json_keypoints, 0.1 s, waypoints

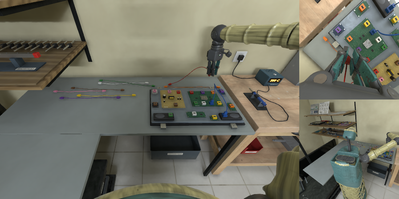R 784 -582 1039, -12 -8 -99, -35 94 -3, 15. Base. Head -12 42. Camera 132 -20 1486, 72 -16 -67, -21 -98 0
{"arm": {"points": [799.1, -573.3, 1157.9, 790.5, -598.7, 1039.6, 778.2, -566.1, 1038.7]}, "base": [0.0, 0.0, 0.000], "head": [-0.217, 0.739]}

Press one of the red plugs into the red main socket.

{"arm": {"points": [751.3, -532.3, 1145.4, 767.3, -543.6, 1026.6, 765.5, -523.7, 1026.2]}, "base": [-0.1, 0.0, -0.001], "head": [-0.213, 0.739]}
